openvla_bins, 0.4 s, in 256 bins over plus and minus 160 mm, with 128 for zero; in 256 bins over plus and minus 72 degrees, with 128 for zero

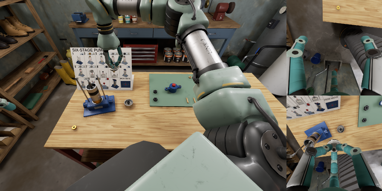R -149 -156 579, 0 67 74, 76 48 -44, 11, tips 0 -14 146, 12 7 146, -12 7 146. L -419 63 274, 0 67 74, 82 -43 38, 142, tips 0 82 147, 71 -41 147, -71 -41 147. Base. Head -35 48. Camera 640, 0 -67 -75

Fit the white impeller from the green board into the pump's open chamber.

126 128 127 128 128 128 0 128 128 128 128 128 128 128 128 128 125 130 127 128 128 128 255 128 128 128 128 128 128 128 128 128 164 185 137 128 128
